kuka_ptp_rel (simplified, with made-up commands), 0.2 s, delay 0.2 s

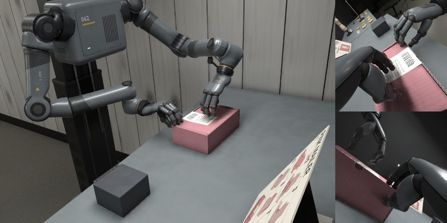R joints 2 25 -57 114 109 60 -96, 477 2 73, 77 1 -63, 63 2 77, 26, tips 17 25 124, 25 68 124, 6 68 125, -15 69 120. L joints 34 33 -27 89 78 -85 -51, 559 121 107, -8 -1 -100, -4 100 -1, 48, tips 17 -16 123, 26 -78 125, 6 -83 126, -15 -78 121. Torso joints 693. Base. Camera 1158 -808 627, -60 68 -43, 77 63 -8

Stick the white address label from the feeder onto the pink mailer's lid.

R: GRIP(25.1)
L: PTP_REL {A1 -3.77, A2 3.18, A3 2.59, A4 3.25, A5 1.74, A6 -0.94, A7 -1.38}
L: GRIP(47.2)
